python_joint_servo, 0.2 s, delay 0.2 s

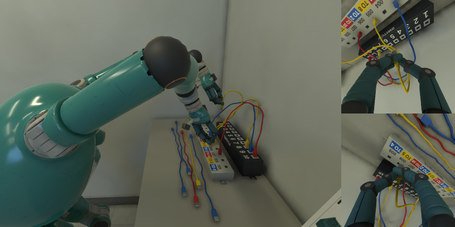R joints 151 63 -116 112 88 -64 -36, 569 -150 139, 43 -9 -90, -35 90 -26, 0, tips 0 -9 144, 12 -3 144, -12 15 147. L joints 141 45 -96 68 -76 60 91, 706 13 236, 48 -26 -84, 73 64 22, 0, tips 0 9 144, 12 2 143, -12 -14 147. Torso joints 354. Base. Camera 226 -723 479, 29 90 -33, 95 -31 -1
right.servo_j([2.638, 1.102, -2.017, 1.957, 1.539, -1.124, -0.633])
right.gripper.move(0.000)
right.move_thumb(0.000, -0.009, 0.144)
right.move_index(0.012, -0.003, 0.144)
right.move_middle(-0.012, 0.015, 0.147)
left.servo_j([2.468, 0.791, -1.682, 1.189, -1.333, 1.050, 1.594])
left.gripper.move(0.000)
left.move_thumb(0.000, 0.009, 0.144)
left.move_index(0.012, 0.002, 0.143)
left.move_middle(-0.012, -0.014, 0.147)
torso.move(0.354)
base.move(0.000, 0.000, 0.000)

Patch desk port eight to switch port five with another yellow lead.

right.servo_j([2.564, 1.094, -2.047, 1.999, 1.231, -1.047, -0.275])
right.move_thumb(0.000, 0.002, 0.139)
right.move_index(0.012, -0.009, 0.141)
right.move_middle(-0.012, -0.001, 0.141)
left.servo_j([2.323, 0.664, -1.692, 1.030, -1.405, 0.862, 1.638])
left.move_thumb(0.000, -0.002, 0.139)
left.move_index(0.012, 0.005, 0.141)
left.move_middle(-0.012, 0.005, 0.139)
